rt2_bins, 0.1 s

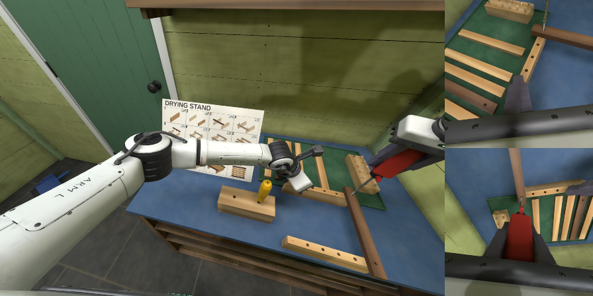R 451 -427 1029, 30 -15 -94, 47 88 0, 42. L 473 -267 876, 21 -60 -77, -94 -34 0, 0. Base. Head 5 45. Camera 150 8 1357, 71 6 -71, 9 -100 0

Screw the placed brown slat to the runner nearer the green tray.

0 128 128 127 128 128 128 192 128 128 128 128 128 128 255 128 128 128 128 128
